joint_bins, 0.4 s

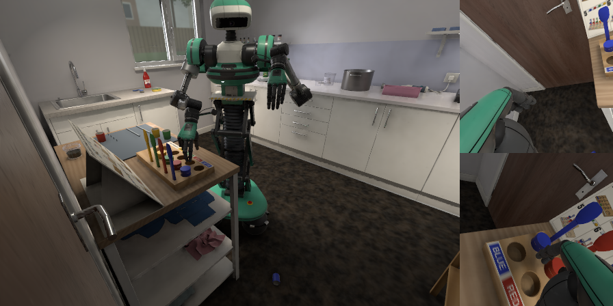R joints 34 15 -42 87 10 -73 39, 553 -61 923, 0 0 -100, 100 4 0, 96, tips 15 -10 124, 21 102 125, 6 101 126, -10 41 66, -22 39 60. L joints 19 40 0 132 39 -104 27, 420 267 1128, 0 0 -100, -100 0 0, 96, tips 15 12 123, 21 -106 124, 4 -106 125, -13 -107 122, -28 -104 102. Torso joints 376. Base. Camera 1315 304 1347, -86 -22 -46, -23 97 -3

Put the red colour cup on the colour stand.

124 131 129 138 127 122 130 236 128 135 129 129 122 128 128 121 128 128 128 128 128 128 128 128 128 128 128 128 128 128 255 128 128 128 128 128 128 128 128 128 128 128 128 128 128 128 128 128 128 128
